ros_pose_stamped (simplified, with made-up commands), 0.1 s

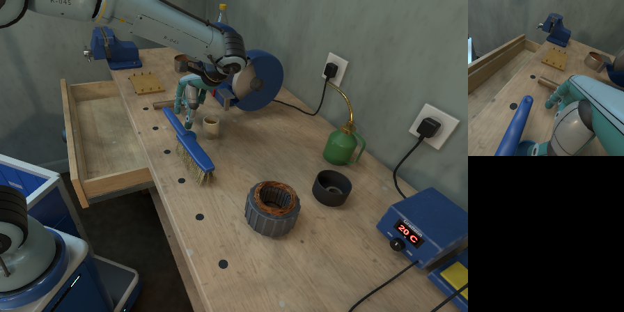R 492 445 922, -17 -23 -96, -70 71 -5, 51, tips 18 8 148, 18 101 150, 8 52 87, -12 48 77, -26 48 69. Camera 815 -197 1378, -18 75 -64, 95 30 9
pose: {position: {x: 0.4919, y: 0.4452, z: 0.9222}, orientation: {x: 0.374, y: -0.916, z: 0.078, w: 0.122}}
gripper: {position: 0.0506}
thumb: {thumb_x: 0.0178, thumb_y: 0.0081, thumb_z: 0.1482}
index: {index_x: 0.0181, index_y: 0.1010, index_z: 0.1501}
middle: {middle_x: 0.0075, middle_y: 0.0519, middle_z: 0.0871}
ring: {ring_x: -0.0116, ring_y: 0.0478, ring_z: 0.0773}
little: {little_x: -0.0258, little_y: 0.0478, little_z: 0.0685}

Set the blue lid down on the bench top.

pose: {position: {x: 0.4973, y: 0.4378, z: 0.9251}, orientation: {x: 0.402, y: -0.904, z: 0.078, w: 0.124}}
gripper: {position: 0.0554}
thumb: {thumb_x: 0.0178, thumb_y: 0.0061, thumb_z: 0.1482}
index: {index_x: 0.0183, index_y: 0.1062, index_z: 0.1500}
middle: {middle_x: 0.0076, middle_y: 0.0520, middle_z: 0.0882}
ring: {ring_x: -0.0117, ring_y: 0.0477, ring_z: 0.0782}
little: {little_x: -0.0255, little_y: 0.0481, little_z: 0.0685}
